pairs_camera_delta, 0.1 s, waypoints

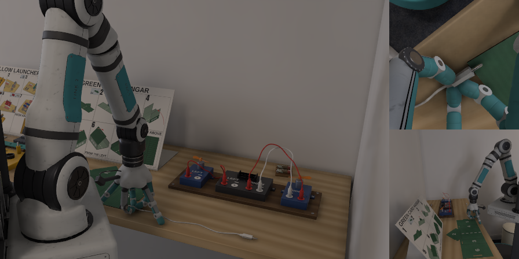R -176 236 1186, -2 94 33, 38 -29 88, 7, tips 0 -12 132, 105 -34 136, 7 10 133, -6 8 132, -105 -34 137. Base. Camera 617, 3 -94 -33

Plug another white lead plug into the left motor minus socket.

position x=+4 y=-8 z=+0 rotation rx=-0.1 ry=+2.8 rz=+1.0 grip=-7 thumb thumb_x=+0 thumb_y=+7 thumb_z=-5 index index_x=-5 index_y=+2 index_z=+4 middle middle_x=-4 middle_y=-6 middle_z=-5 ring ring_x=+4 ring_y=-5 ring_z=-4 little little_x=+4 little_y=+2 little_z=+3 | base forward=+0 left=+0 turn_left=+0.0
